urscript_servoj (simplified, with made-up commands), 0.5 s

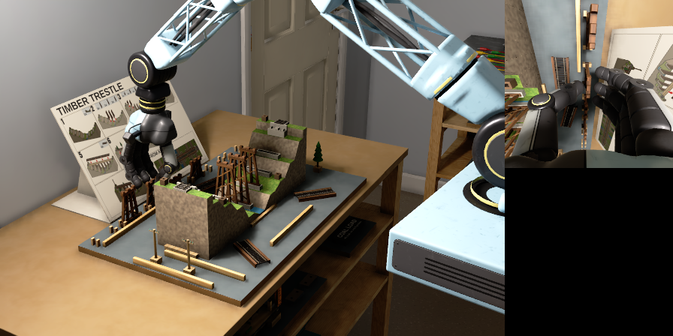R joints -11 51 -8 80 8 44 -7, 868 89 96, 8 1 -100, 99 13 8, 17, tips 0 -21 176, 30 19 178, 0 19 178, -30 19 178. Torso joints 582. Base. Camera -278 1166 834, 56 -72 -42, -79 -61 -1
servoj([-0.1924, 0.8935, -0.1335, 1.4003, 0.1465, 0.7742, -0.1177])
rq_move(227)
set_thumb([0.000, -0.021, 0.176])
set_index([0.030, 0.019, 0.178])
set_middle([0.000, 0.019, 0.178])
set_ring([-0.030, 0.019, 0.178])
set_torso([0.582])
set_base([0.000, 0.000, 0.0000])

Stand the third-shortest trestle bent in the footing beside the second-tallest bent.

rq_move(246)
set_thumb([0.000, -0.014, 0.176])
set_index([0.030, 0.012, 0.178])
set_middle([0.000, 0.013, 0.178])
set_ring([-0.030, 0.013, 0.178])
